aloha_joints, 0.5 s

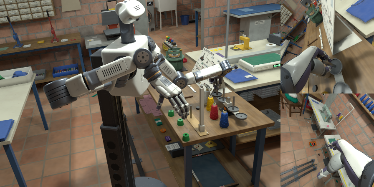R joints 65 110 -39 135 -92 78 -132, 359 -420 475, 0 -1 -100, 96 -29 0, 96, tips 15 -12 123, 21 106 124, 4 106 125, -13 107 122, -28 104 102. L joints 30 18 18 69 -33 -109 94, 483 553 116, 0 1 -100, 62 -78 0, 7, tips 15 -33 124, 24 -57 126, 6 -54 126, -10 -41 66, -21 -39 59. Torso joints 831. Base. Camera 549 -1262 976, -31 84 -44, 95 30 -10
[0.517, 0.306, 0.319, 1.206, -0.570, -1.898, 1.646, 0.08, 0.015, -0.033, 0.124, 0.024, -0.057, 0.126, 0.006, -0.054, 0.126, -0.010, -0.041, 0.066, -0.021, -0.039, 0.059, 1.141, 1.919, -0.678, 2.351, -1.599, 1.367, -2.304, 1.00, 0.015, -0.012, 0.123, 0.021, 0.106, 0.124, 0.004, 0.106, 0.125, -0.013, 0.107, 0.122, -0.028, 0.104, 0.102, 0.831, 0.000, 0.000, 0.000]

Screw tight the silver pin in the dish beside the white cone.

[0.180, 0.434, 0.264, 1.589, -0.186, -1.537, 1.009, 0.00, 0.016, -0.049, 0.120, 0.022, -0.047, 0.122, 0.006, -0.049, 0.122, -0.010, -0.040, 0.061, -0.020, -0.039, 0.055, 1.140, 1.917, -0.677, 2.348, -1.600, 1.368, -2.305, 1.00, 0.015, -0.012, 0.123, 0.021, 0.106, 0.124, 0.004, 0.106, 0.125, -0.013, 0.107, 0.122, -0.028, 0.104, 0.102, 0.830, 0.000, 0.000, 0.000]
